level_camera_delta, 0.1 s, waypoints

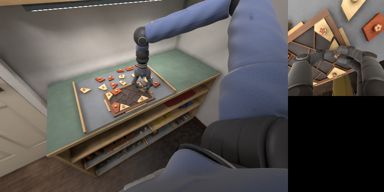R -11 561 614, 0 100 -3, 100 0 -5, 5, tips 0 -15 158, 15 11 159, -15 13 160. Base. Camera 1434, 0 73 69, 100 0 0

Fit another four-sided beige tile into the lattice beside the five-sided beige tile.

R501505499500500500497t500501499i500499500m500497499 B500500500
